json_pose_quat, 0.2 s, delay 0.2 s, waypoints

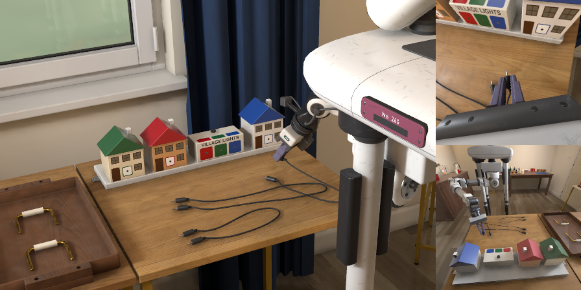R 778 -77 58, 51 24 -82, 43 -90 0, 11. Base. Camera -672 776 878, 82 -38 -42, -44 -90 -4
{"arm": {"position": [0.778, -0.077, 0.058], "rotation": [0.064, -0.932, -0.209, -0.289], "gripper": 0.011}, "base": [0.000, 0.000, 0.000]}

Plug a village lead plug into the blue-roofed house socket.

{"arm": {"position": [0.830, -0.106, 0.077], "rotation": [0.003, -0.955, -0.004, -0.298], "gripper": 0.000}}
